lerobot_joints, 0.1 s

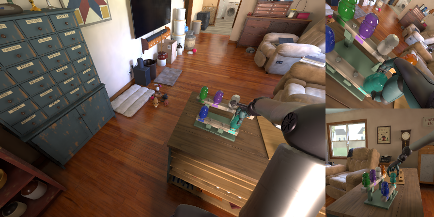R joints 3 32 -2 88 12 24 -16, 659 -13 167, -1 -1 -100, 100 6 -1, 49, tips 15 15 125, 24 79 126, 6 78 125, -10 40 66, -22 39 59. Torso joints 624. Base. Camera 18 188 734, 66 30 -69, 41 -91 0
{"j1.pos": 2.8, "j2.pos": 32.4, "j3.pos": -1.6, "j4.pos": 88.2, "j5.pos": 11.6, "j6.pos": 23.7, "j7.pos": -16.4, "grip.pos": 51, "thumb_x.pos": 15.0, "thumb_y.pos": 14.8, "thumb_z.pos": 124.5, "index_x.pos": 24.0, "index_y.pos": 78.7, "index_z.pos": 125.7, "middle_x.pos": 6.4, "middle_y.pos": 78.4, "middle_z.pos": 125.5, "ring_x.pos": -10.2, "ring_y.pos": 40.3, "ring_z.pos": 66.0, "little_x.pos": -21.6, "little_y.pos": 38.8, "little_z.pos": 59.4, "t1.pos": 623.8, "forward.pos": 0.0, "left.pos": 0.0, "turn_left.pos": 0.0}

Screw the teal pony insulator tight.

{"j1.pos": 22.6, "j2.pos": 36.5, "j3.pos": 20.5, "j4.pos": 83.5, "j5.pos": 16.6, "j6.pos": 31.6, "j7.pos": -48.1, "grip.pos": 41, "thumb_x.pos": 14.9, "thumb_y.pos": 19.8, "thumb_z.pos": 124.5, "index_x.pos": 24.0, "index_y.pos": 72.7, "index_z.pos": 125.7, "middle_x.pos": 6.4, "middle_y.pos": 73.4, "middle_z.pos": 125.5, "ring_x.pos": -10.2, "ring_y.pos": 40.5, "ring_z.pos": 65.8, "little_x.pos": -21.1, "little_y.pos": 39.1, "little_z.pos": 59.5, "t1.pos": 623.8, "forward.pos": -0.1, "left.pos": -0.1, "turn_left.pos": 0.0}
